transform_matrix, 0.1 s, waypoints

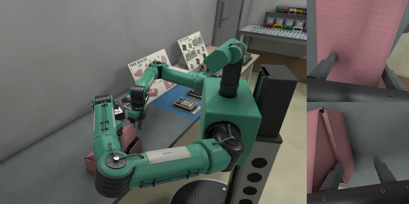R 471 -21 82, 6 20 -98, -26 -94 -21, 64. L 536 144 127, -10 3 -99, -95 28 10, 91. Base. Camera 215 869 812, 15 -84 -52, -98 -18 0
right matrix: 0.963 -0.264 0.056 0.471 -0.270 -0.942 0.199 -0.021 0.000 -0.207 -0.978 0.082; gripper: 0.064
left matrix: -0.284 -0.954 -0.097 0.536 -0.959 0.282 0.033 0.144 -0.004 0.102 -0.995 0.127; gripper: 0.091
base: 0.000 0.000 0.000

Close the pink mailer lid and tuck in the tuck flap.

right matrix: 0.962 -0.267 0.057 0.471 -0.273 -0.941 0.198 -0.022 0.001 -0.206 -0.979 0.068
left matrix: -0.280 -0.960 -0.015 0.522 -0.960 0.280 0.004 0.146 0.000 0.016 -1.000 0.115; gripper: 0.090
base: 0.000 0.000 -0.001
